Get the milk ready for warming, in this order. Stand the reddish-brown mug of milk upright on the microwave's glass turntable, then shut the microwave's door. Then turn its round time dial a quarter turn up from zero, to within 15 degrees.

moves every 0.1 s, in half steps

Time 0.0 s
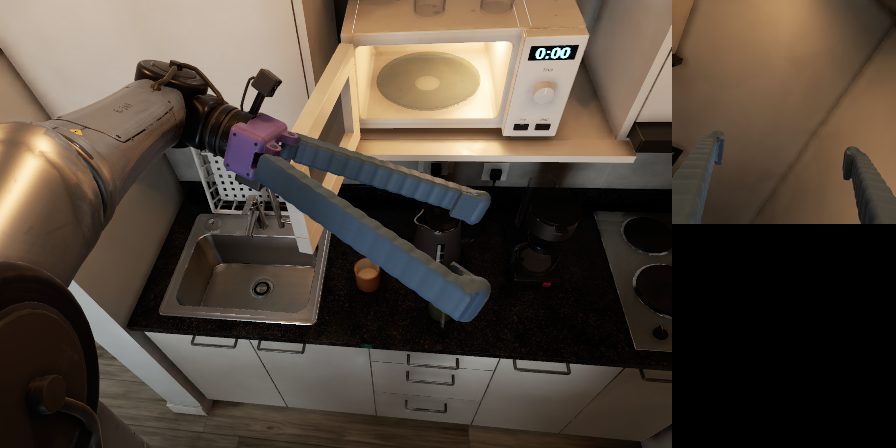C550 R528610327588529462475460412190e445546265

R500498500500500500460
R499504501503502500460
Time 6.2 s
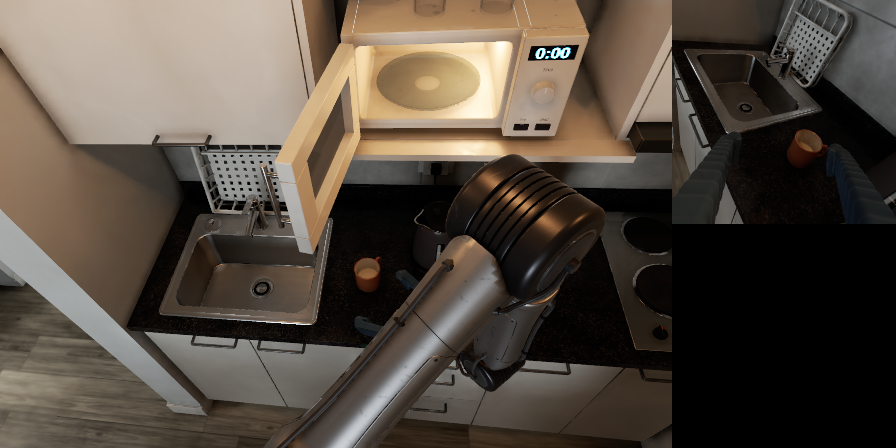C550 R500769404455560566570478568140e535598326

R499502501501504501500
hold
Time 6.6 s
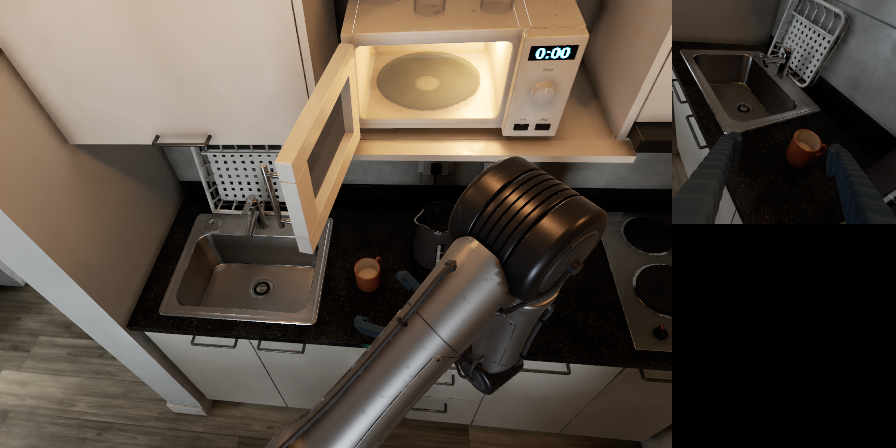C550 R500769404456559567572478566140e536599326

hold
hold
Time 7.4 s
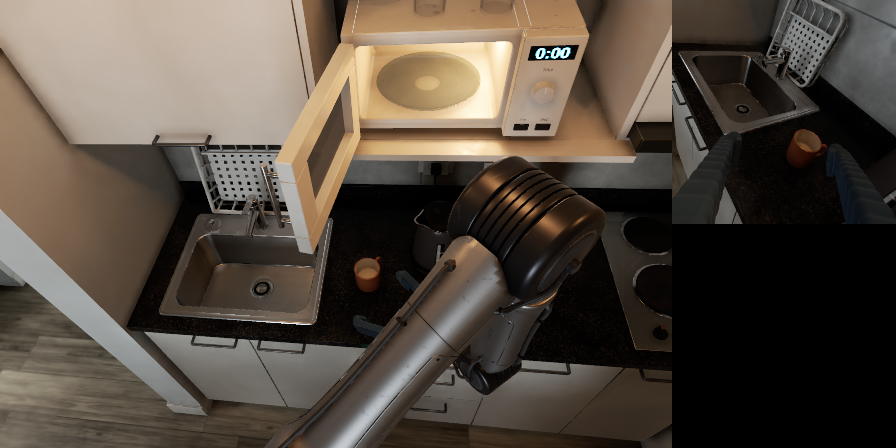C550 R500770405457559568573479565140e536600326

R494524517503516508500
R493532521503522511500
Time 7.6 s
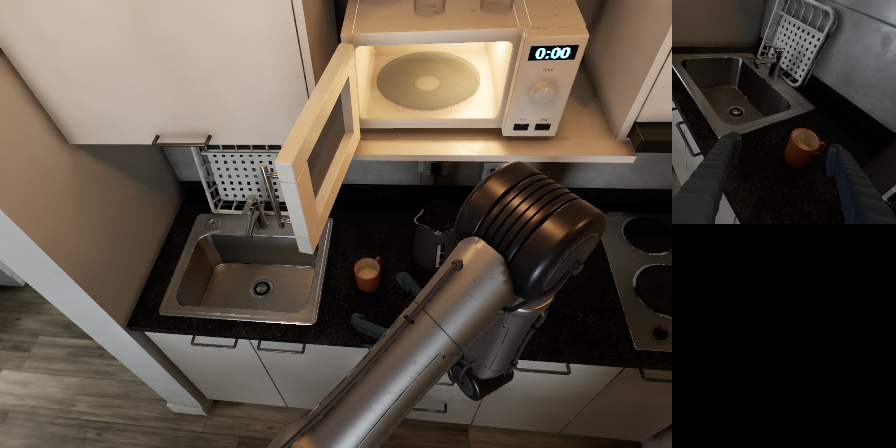C550 R499772406458557571577480561140e539604329

R490538527506526514500
R490544530507530516500
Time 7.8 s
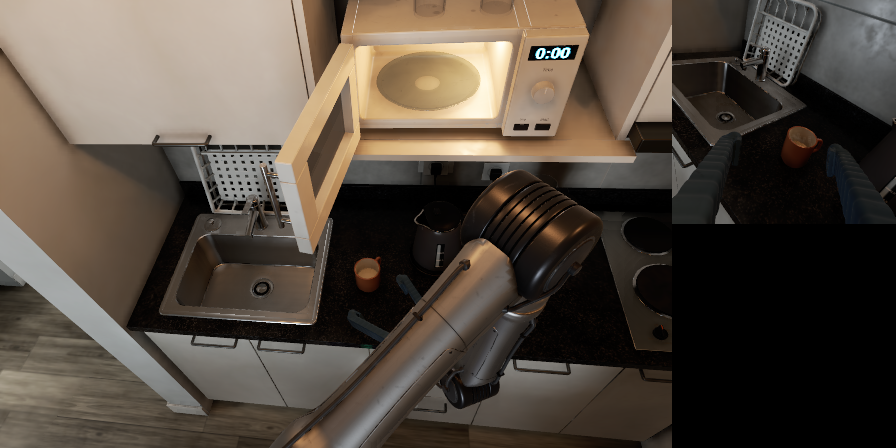C550 R498778410463553577585485551140e542612333

R493546533507532516500
R493546533507532516500
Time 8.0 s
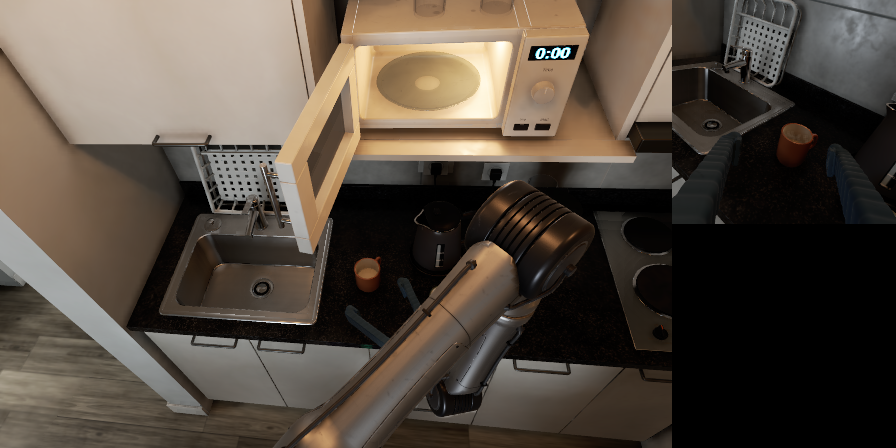C550 R497783414470549582591489540140e546623340

R493546533510530516500
R493548533511530514500
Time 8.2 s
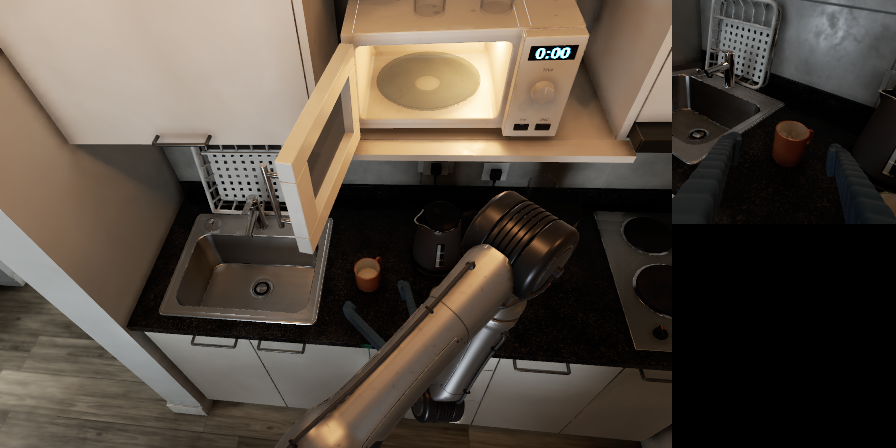C550 R496788418476545586595494530140e548635347

R490550535511530514500
R487548541511526511500
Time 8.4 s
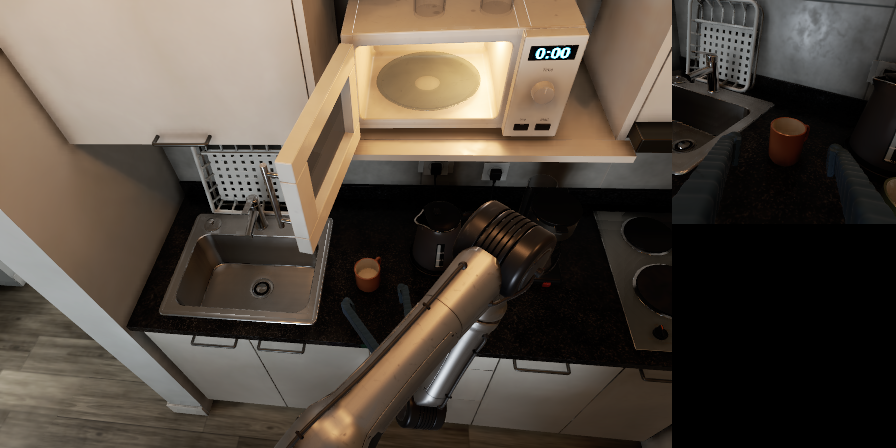C550 R495794422482540590598499520140e547650355

R488542558509518506500
R486536574
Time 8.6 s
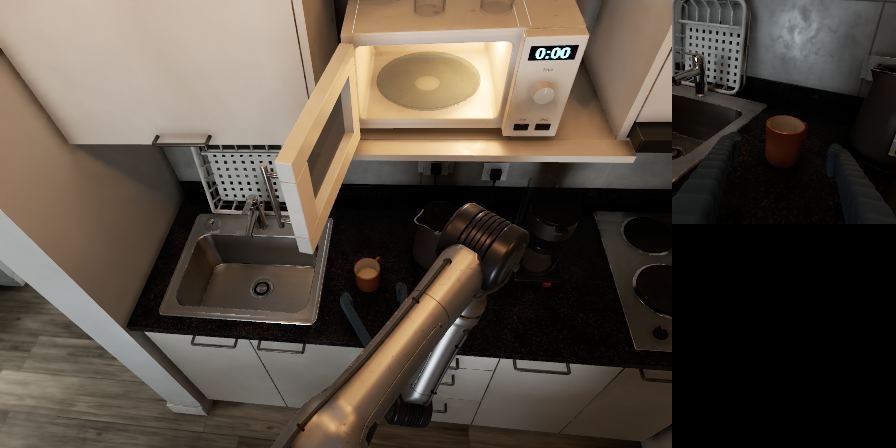C550 R494799429486538591599500516140e541660364

R483532582
R488530578500502500500
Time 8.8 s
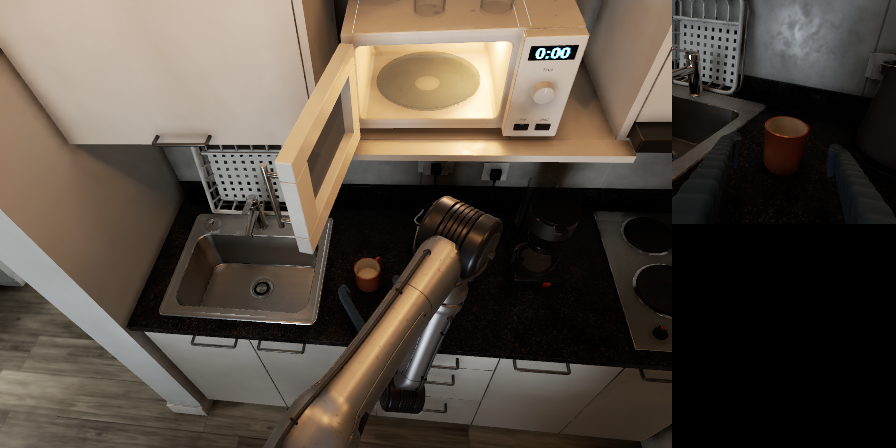C550 R492803439486537592599500515140e534663372

R489524565
R490516552
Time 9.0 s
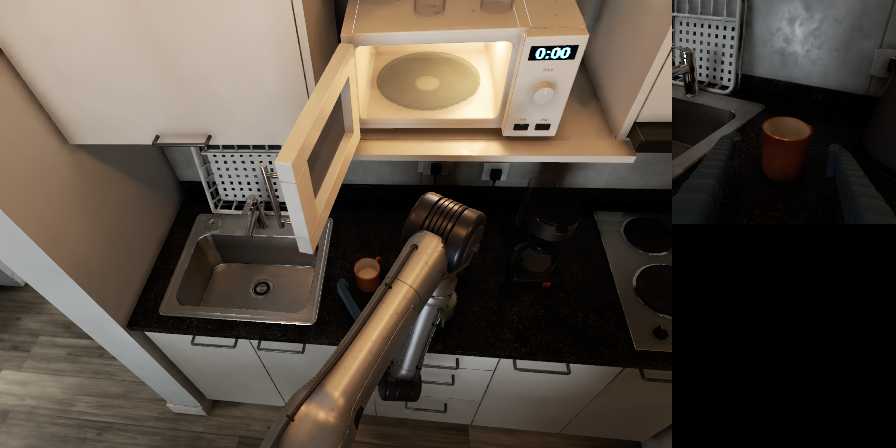C550 R491806446486537592599500515140e528665377

R495512540
R496508527
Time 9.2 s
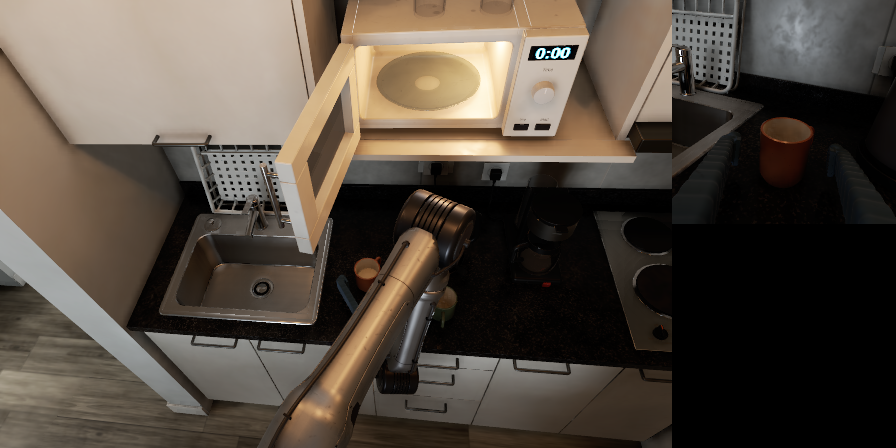C550 R491807450486537592599500515140e524665379

R497502514
hold
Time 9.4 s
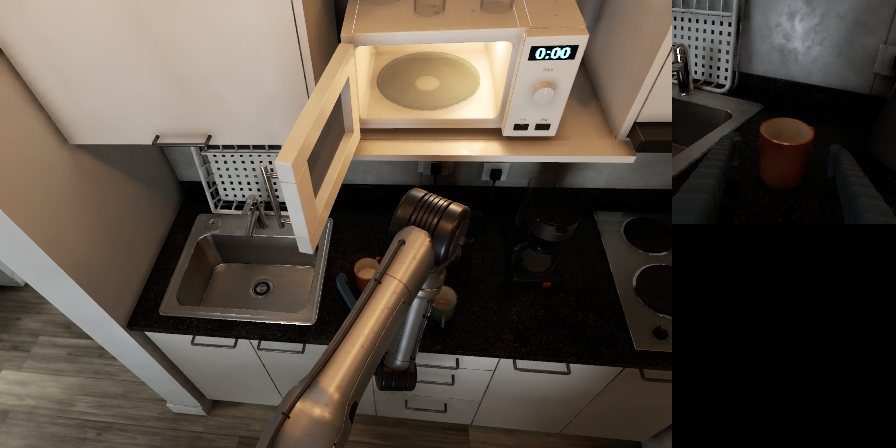C550 R490808451486537592599500515140e523666381

hold
hold
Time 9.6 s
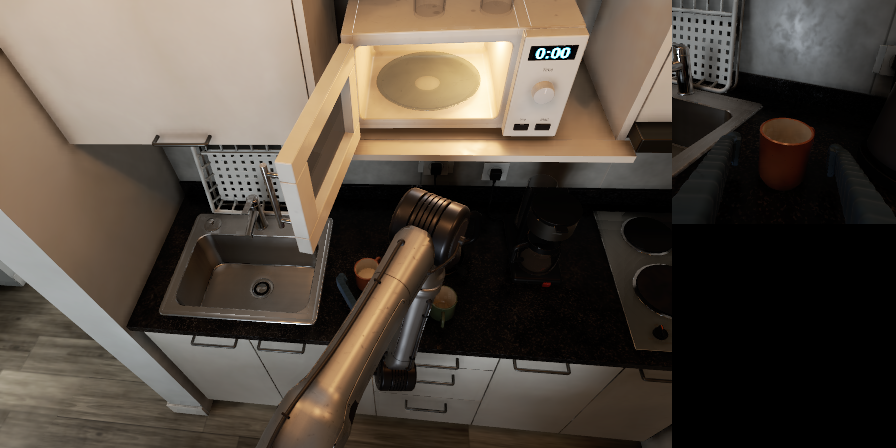C550 R490808451486537592599500515140e522665381

R500496500500500500460
R500496500500500500460
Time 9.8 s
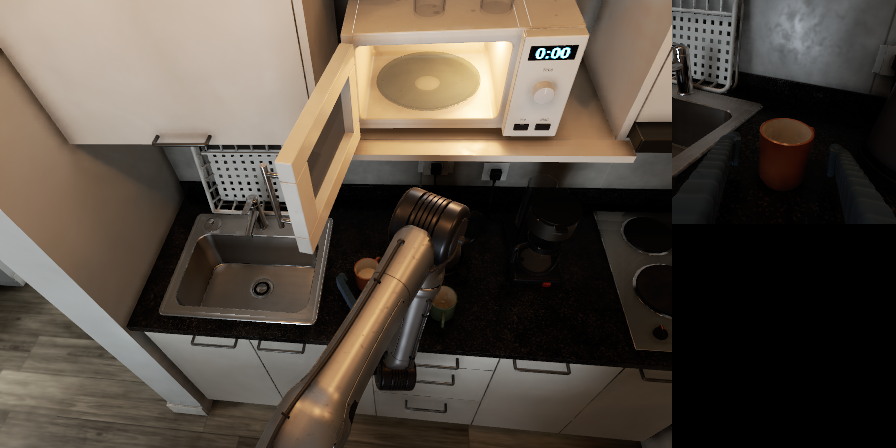C550 R490808451486538592599500515140e522665381

R500496497500500500460
R500496497500500500460
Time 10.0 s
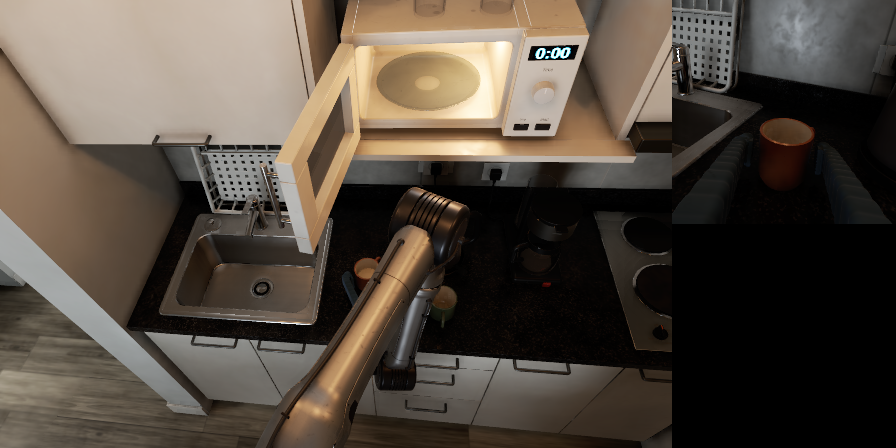C550 R490808451486538592599500515100e522665381

R500496497500500500460
R499498499500500500460
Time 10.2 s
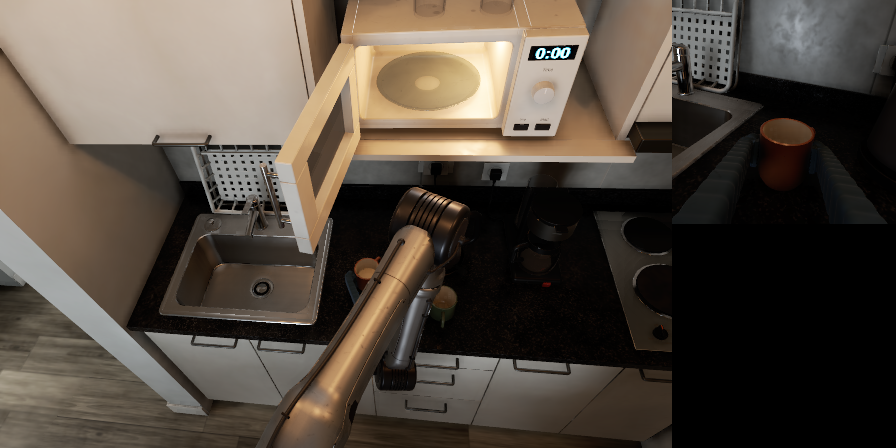C550 R490808451486538592599500515080e522665381

R501498499500502500460
R500498500500502500490
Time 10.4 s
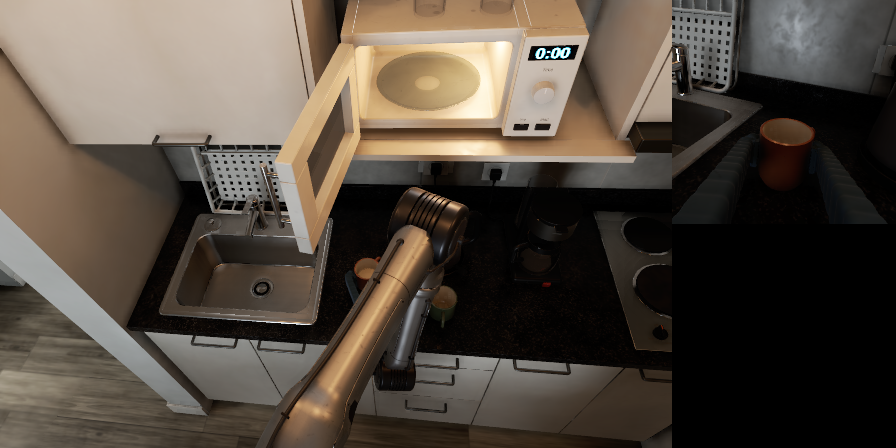C550 R490808451487538592599500514080e522665381

R500496500500500500490
R501482499500500500490
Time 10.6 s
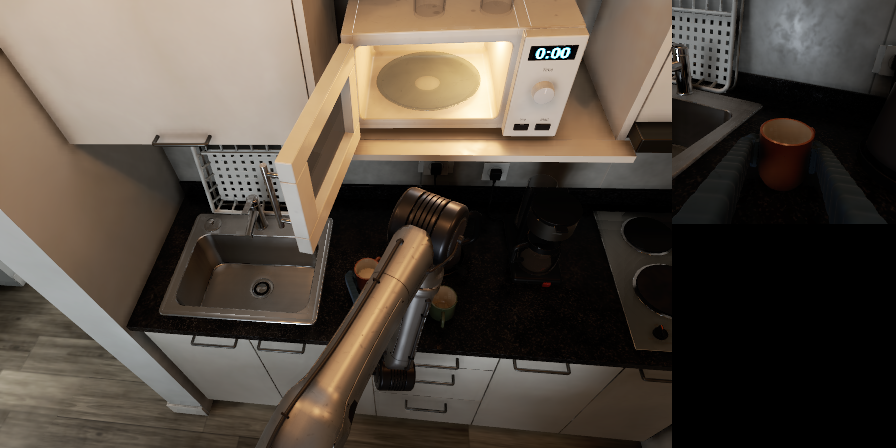C550 R490808451487538592599500514080e522665381

R501464499
R503442494
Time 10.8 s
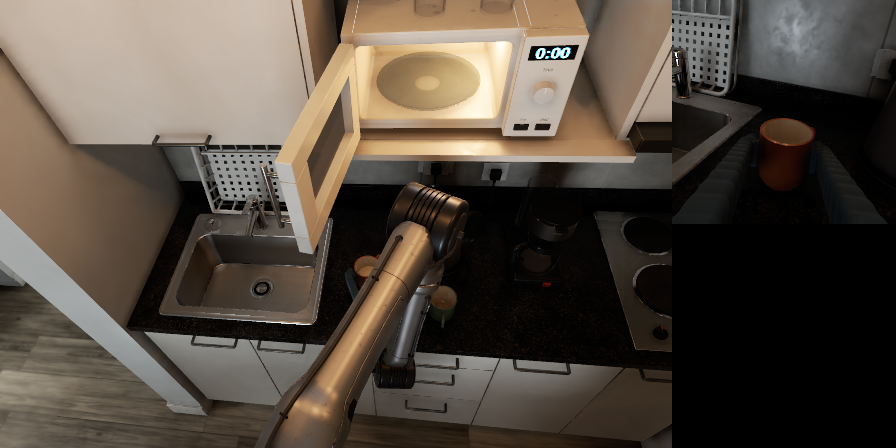C550 R491805451487538592599500514080e521662381

R507424490
R514410486501498501500
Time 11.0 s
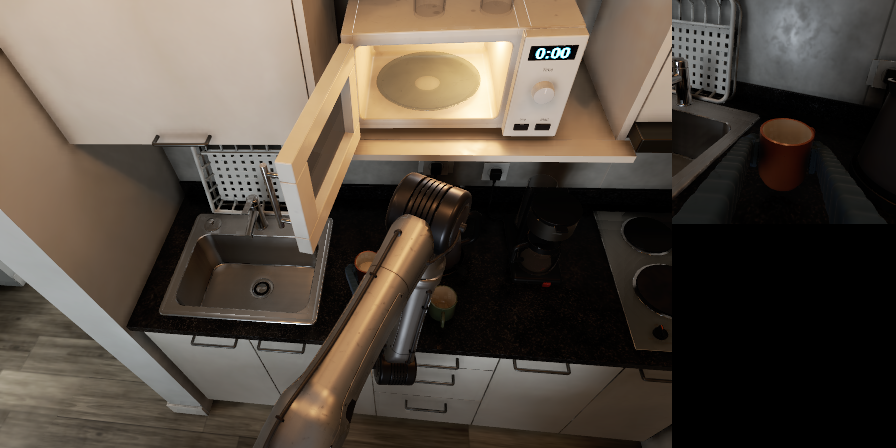C550 R492795450487538592599500514080e521653379

R518400482
R523394474
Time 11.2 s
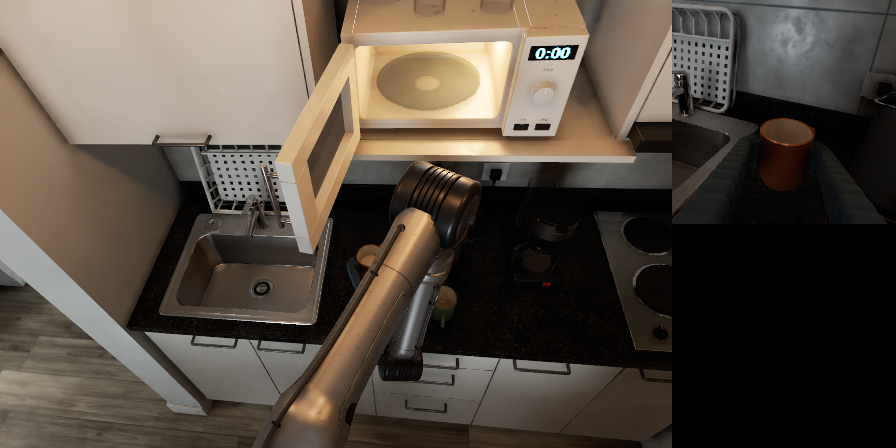C550 R493787448487538592599500514080e522642373

R525392472503498500500
R525394472
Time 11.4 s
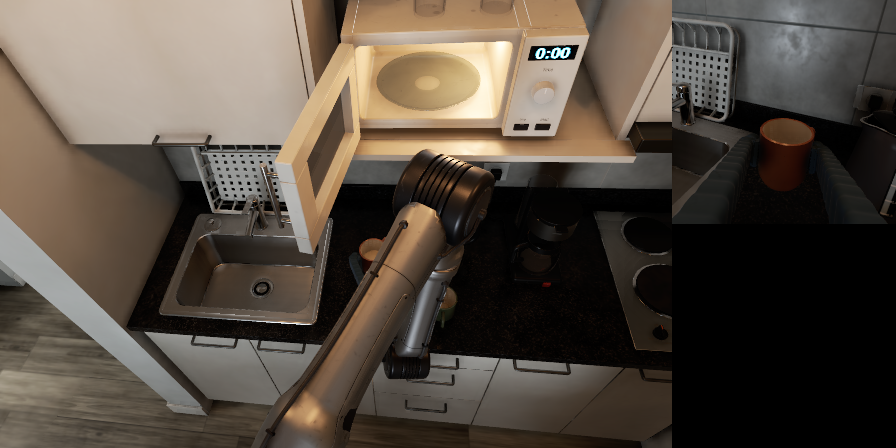C550 R496775445487538591599500514080e524629366

R528396469503498500500
R530396467
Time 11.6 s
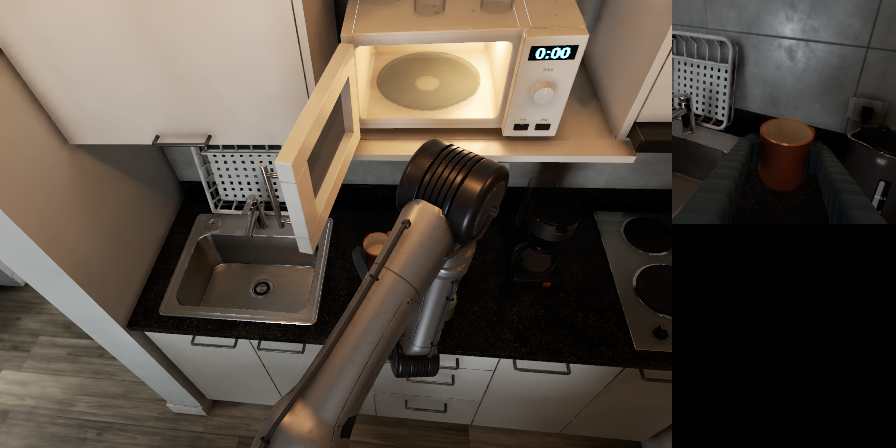C550 R500762441486538591599500515080e524618358

R530396465
R530396465
